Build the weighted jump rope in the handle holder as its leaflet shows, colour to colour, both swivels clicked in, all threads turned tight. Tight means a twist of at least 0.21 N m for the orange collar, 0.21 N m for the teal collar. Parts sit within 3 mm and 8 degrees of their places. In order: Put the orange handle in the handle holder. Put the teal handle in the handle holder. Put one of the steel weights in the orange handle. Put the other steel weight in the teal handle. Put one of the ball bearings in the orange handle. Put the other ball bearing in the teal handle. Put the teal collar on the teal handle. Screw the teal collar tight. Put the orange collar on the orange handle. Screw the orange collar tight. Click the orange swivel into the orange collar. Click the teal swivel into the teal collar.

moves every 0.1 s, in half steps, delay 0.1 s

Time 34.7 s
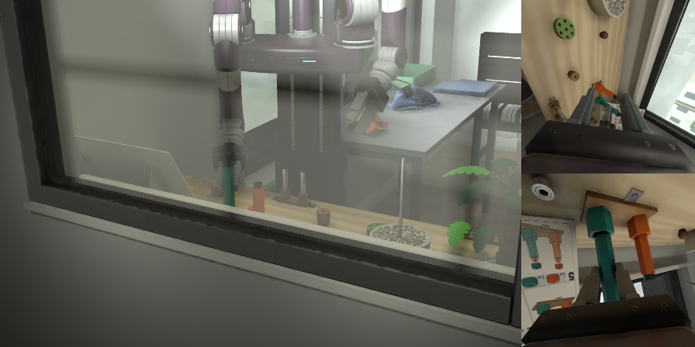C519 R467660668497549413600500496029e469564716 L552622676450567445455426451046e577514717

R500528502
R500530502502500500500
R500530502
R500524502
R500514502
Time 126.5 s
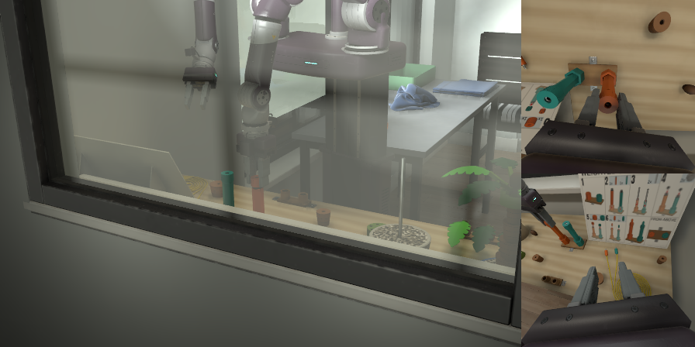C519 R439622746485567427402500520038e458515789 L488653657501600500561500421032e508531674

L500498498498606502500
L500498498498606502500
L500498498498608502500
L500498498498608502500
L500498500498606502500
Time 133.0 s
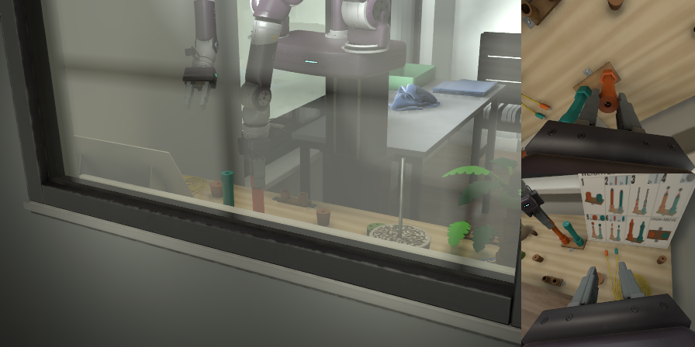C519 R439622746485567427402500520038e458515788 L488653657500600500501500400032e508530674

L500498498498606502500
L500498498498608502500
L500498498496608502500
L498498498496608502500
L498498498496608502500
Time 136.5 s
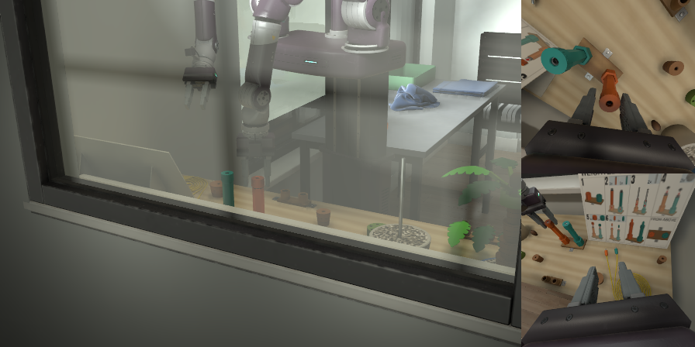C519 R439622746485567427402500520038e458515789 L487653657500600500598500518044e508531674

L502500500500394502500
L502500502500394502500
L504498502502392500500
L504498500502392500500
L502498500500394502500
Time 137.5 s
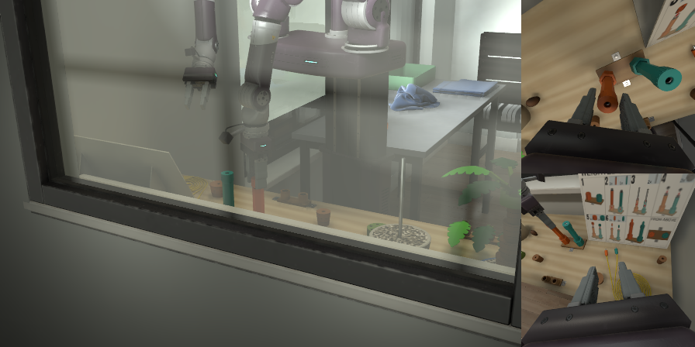C519 R439622746485567427402500520038e458515789 L488653657499600500458500591043e508531674

L502498500500588500500
L502500500498606500500
L502500500498608500500
L500498498498606500500
L500498498498608502500
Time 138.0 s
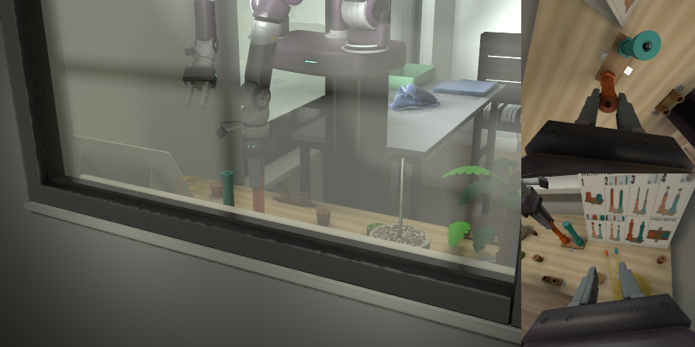C519 R439622746485567427402500520038e458515789 L488653657500600500541500591032e508531674

L500498498498608502500
L500498496498608502500
L500498496496606502500
L498498498496606502500
L498498498498608502500
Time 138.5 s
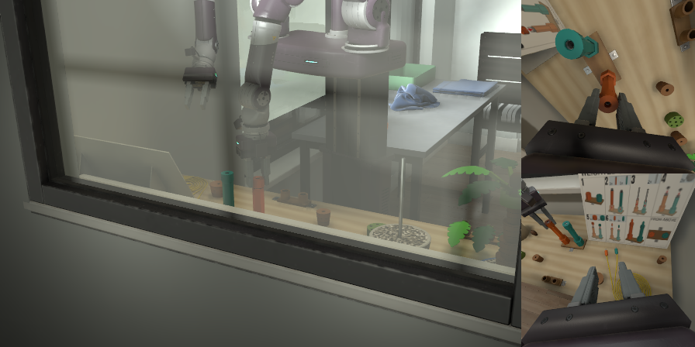C519 R439622746485567427402500520038e458515788 L488654657500600500599500512032e508531674

L498498498498608502500
L498498498498608504500
L498498498498608502500
L498498498498606502500
L498498498498608502500
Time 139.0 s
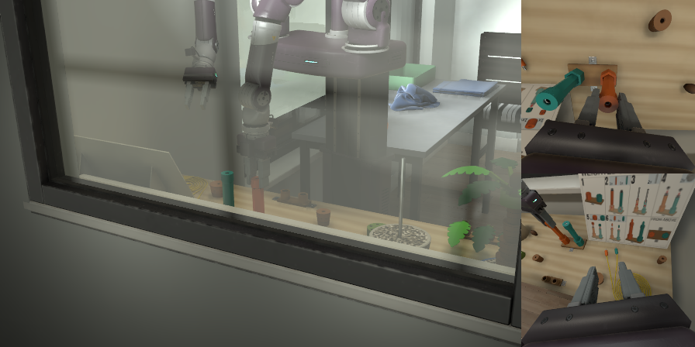C519 R439622746485567427402500520038e458515788 L488654657500600500561500421032e508531674

L498498500498608502500
L498498500498606502500
L498498500498608502500
L498498498498608502500
L500498498498606502500
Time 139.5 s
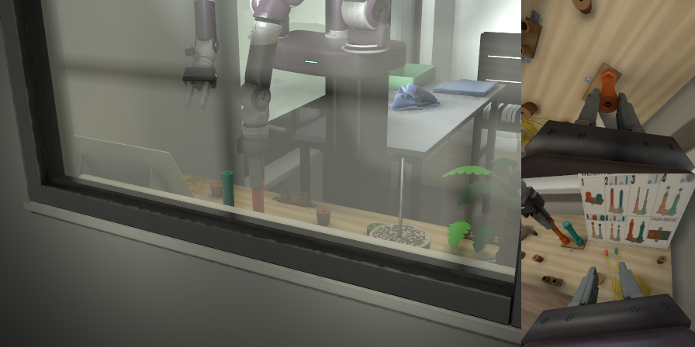C519 R439622746485567427402500520038e458515788 L488654657500600500462500407032e508531674

L500498498498608502500
L498498500498608502500
L498498500496608502500
L500498500498608504500
L500498500498600504500
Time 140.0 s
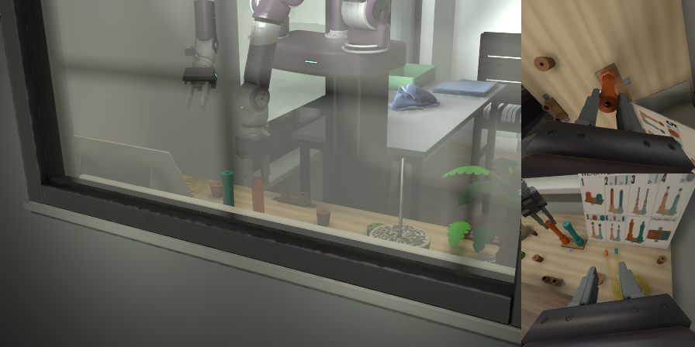C519 R439622746485567427402500520038e458515789 L488654657501600500401501485032e508531674

L498498498498560504500
L498498500500520504500
hold
L500498500500500502500
hold
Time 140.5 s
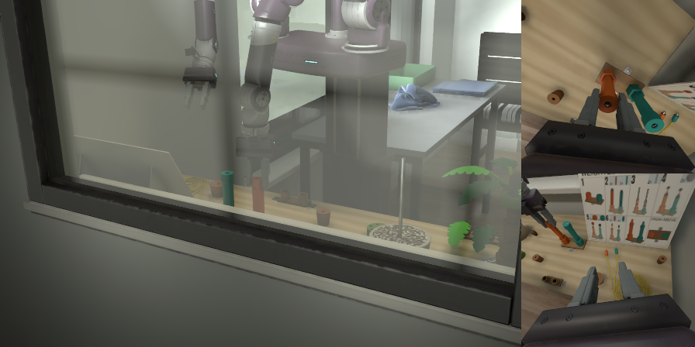C519 R439622746485567427402500520038e458515789 L488654657500600500403500523032e508531674

hold
L498498502498456504512
L498498502498414504500
L502498502500402504500
L504500500502400502500
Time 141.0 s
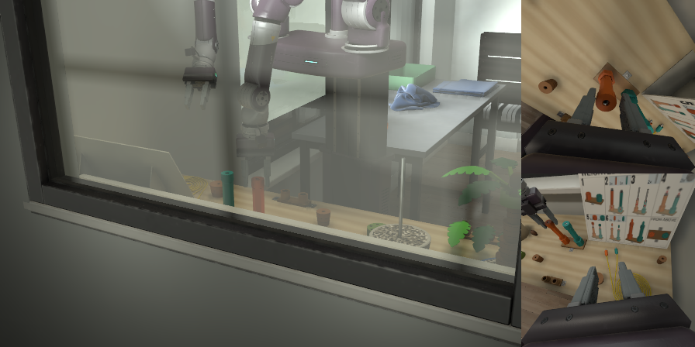C519 R439622746485567427402500520038e458515789 L487654657499600499402499482044e508531675

L504500500502400502500
L502498500502408502500
L502498502502444500500
L502498502500486500478
L502498500500528500500
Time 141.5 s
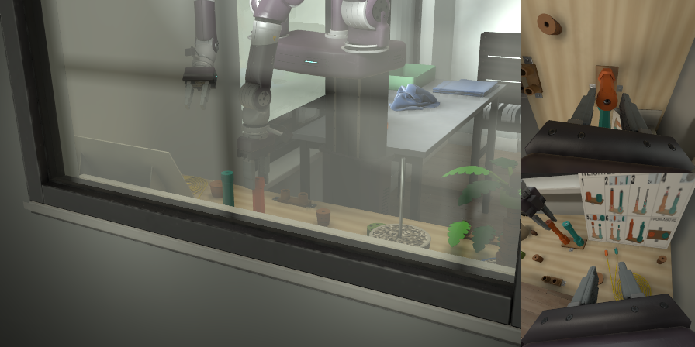C519 R439622746485567427402500520038e458515789 L487654657499600499439499421041e508531675

L502498500500558500500
L502498498498568500500
L502498498498566500500
L500498498498554500500
L500498498498540502500
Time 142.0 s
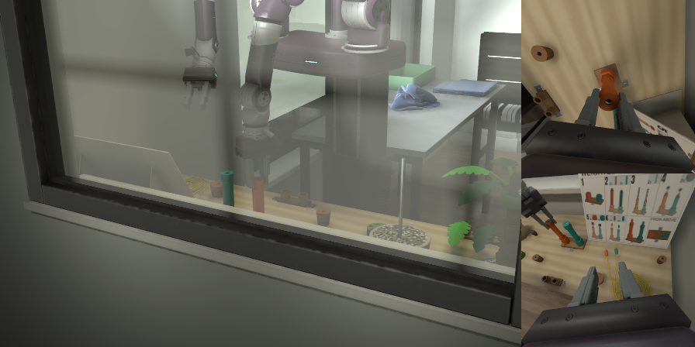C519 R439622746485567427402500520038e458515789 L488654657499600500407499462032e508531674

L500498498498532502500
L500498498498528502500
L500498500498518502500
hold
hold
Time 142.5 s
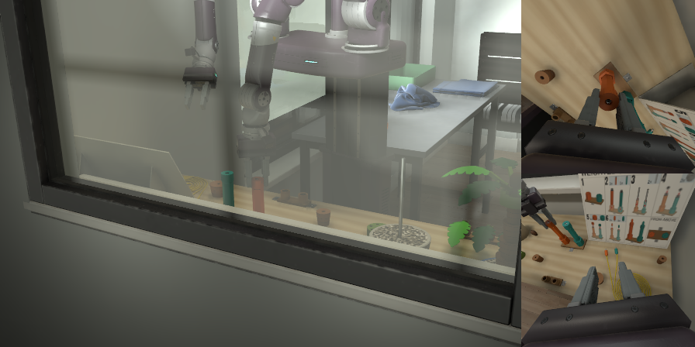C519 R439622746485567427402500520038e458515788 L488654657499600500401499486032e508531674

L500498498498514502500
L500498498498526502500
L500498498498530502500
L500498498498530502500
L500498498498518502500
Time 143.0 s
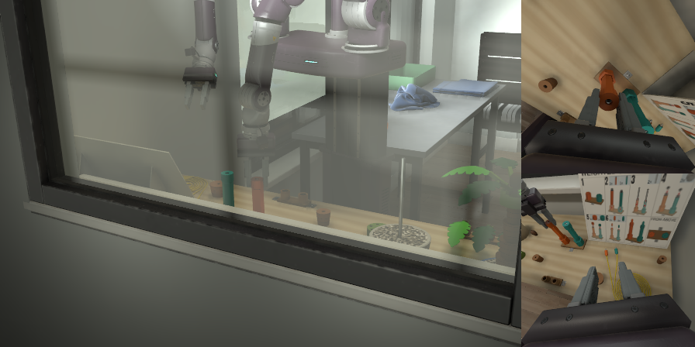C519 R439622746485567427402500520038e458515788 L488654657499600500400499505032e508531674

hold
hold
L498498498498512502500
L498498498498524502500
L498498498498528502500
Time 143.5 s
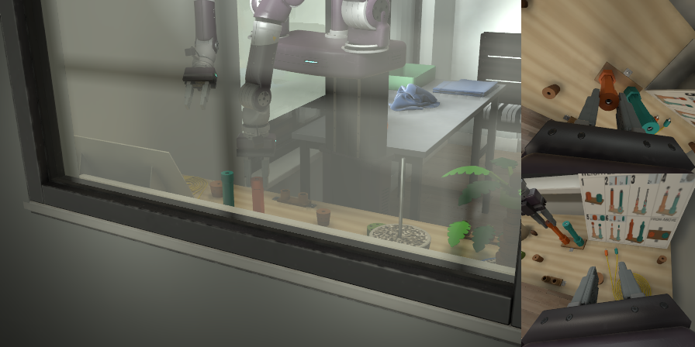C519 R439622746485567427402500520038e458515788 L488654657499600500401499517032e508531674

L498498498498528502500
L498498498498518502500
hold
L498498498
hold
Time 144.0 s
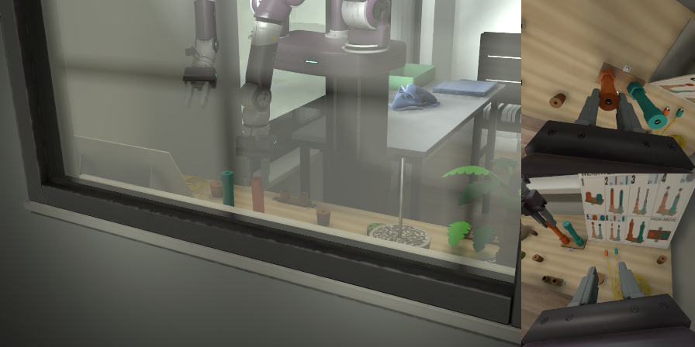C519 R439622746485567427402500520038e458515788 L488654657499600500405499531032e508531675

L502498500500500500500
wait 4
L502498500
hold
hold
R502500498500500500493 L502498500500500500517
R503506488500498500500
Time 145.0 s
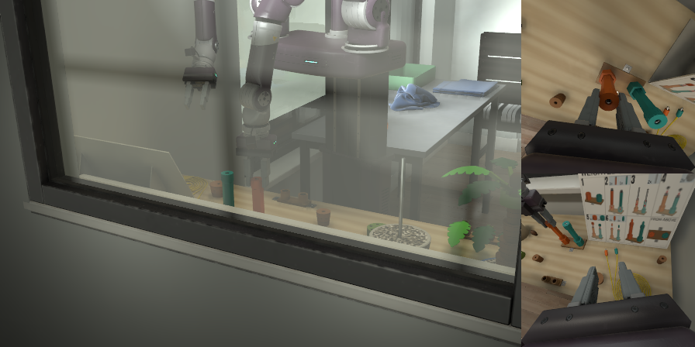C519 R439622746485567427402500520036e458515788 L488654657499600500405499531040e508531674

R502510480502496500500
R501506486 L502500500498502502500
R504502496
L504498502
hold
